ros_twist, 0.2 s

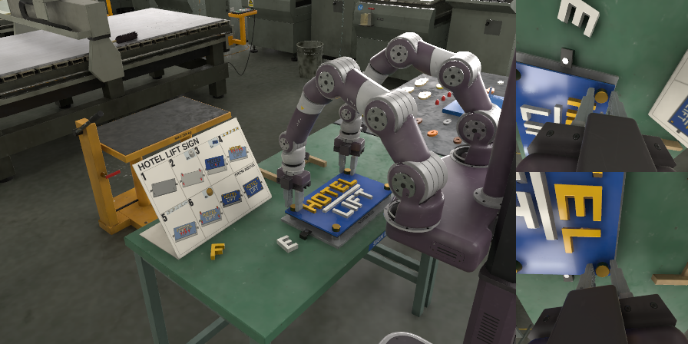R 459 -153 56, 0 0 -100, 98 21 0, 30. L 460 147 62, -1 0 -100, 100 6 -1, 29. Base. Camera -311 1088 871, 61 -62 -49, -73 -68 -4

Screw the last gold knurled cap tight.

right_twist: {linear: {x: 0.002, y: 0.000, z: 0.001}, angular: {x: 0.00, y: 0.01, z: 2.12}}
right_gripper: {position: 0.030}
left_twist: {linear: {x: -0.002, y: 0.000, z: -0.007}, angular: {x: 0.02, y: -0.02, z: 2.15}}
left_gripper: {position: 0.029}
cmd_vel: {linear: {x: 0.000, y: 0.000}, angular: {z: 0.00}}
